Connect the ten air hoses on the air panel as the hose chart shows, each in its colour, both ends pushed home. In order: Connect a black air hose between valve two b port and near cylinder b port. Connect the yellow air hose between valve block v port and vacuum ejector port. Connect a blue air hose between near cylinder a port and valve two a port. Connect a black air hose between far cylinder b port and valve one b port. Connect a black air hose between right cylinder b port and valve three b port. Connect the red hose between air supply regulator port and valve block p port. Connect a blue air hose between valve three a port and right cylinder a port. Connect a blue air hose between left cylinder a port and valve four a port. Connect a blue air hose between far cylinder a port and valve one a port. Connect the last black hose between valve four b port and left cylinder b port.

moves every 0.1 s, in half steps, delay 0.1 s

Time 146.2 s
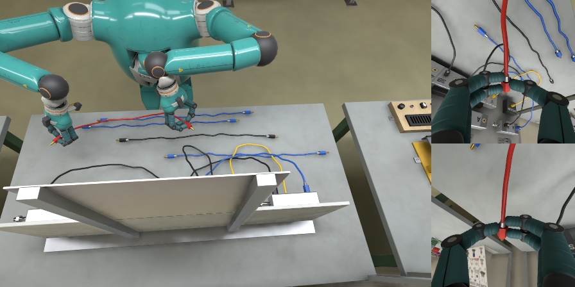C564 R371691347465591477585520451008t500486630i512510630m488512632e324632393 L477679355524594477571499570007t500518631i512495633m488493634e535626388

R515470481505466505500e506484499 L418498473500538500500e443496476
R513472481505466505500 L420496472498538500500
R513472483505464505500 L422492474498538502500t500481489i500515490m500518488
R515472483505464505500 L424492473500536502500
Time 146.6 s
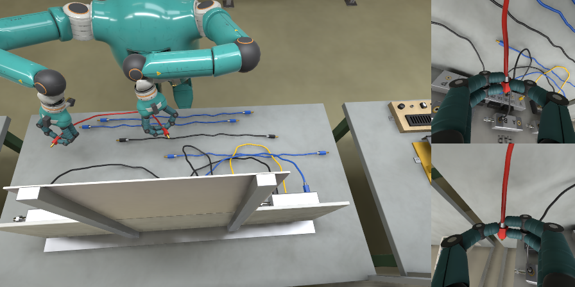C564 R374685343468591473594525475008t500486630i512510630m488512632e326629393 L459678349516594471588499547007t500518631i512495633m488493634e522626383

R515472481505464505500 L428490473500536500500t500482489i500514490
R513474481505466505500 L431488476500534500500
R511476484505470503500 L439488479498530502500
R510480486505476503500 L452490482498524502500
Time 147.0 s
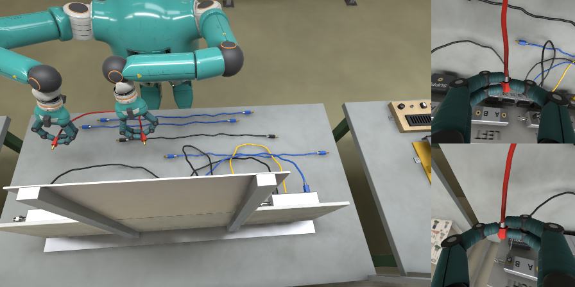C564 R377679339473591469596529502008t500486630i512510630m488512632e327628392 L443676343508595468598499522007t500518631i512495633m488493634e510627379

R506486491503484504500 L467492488500516500500
R503492493500490502500 L480494493500510500500
L491496498
L498498498
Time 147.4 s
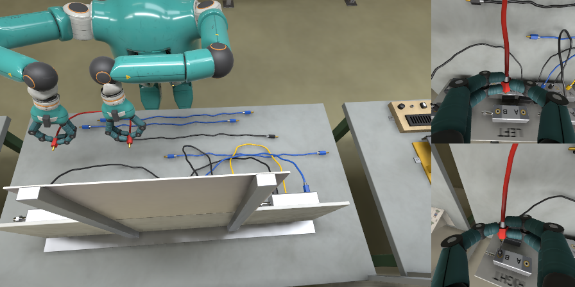C564 R379676336476591468594531516008t500486630i512510630m488512632e328627392 L435674340503595468600500508007t500518631i512495633m488493634e504628379

R500500500500500500500
hold
B501500500
B508495500
L500500500500502500500 B520487500
